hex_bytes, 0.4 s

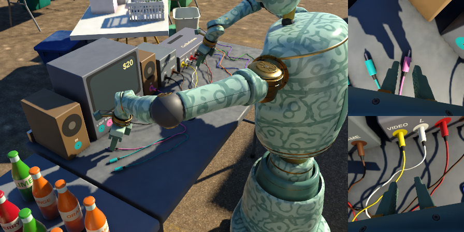R 103 725 1458, -32 93 20, 54 0 84, 32. L -264 775 896, -36 93 3, 5 -2 100, 26. Base. Camera 804, -3 59 81, 100 4 0

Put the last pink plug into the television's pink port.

800800800800800800B677F97F98A5800800800C31800800800
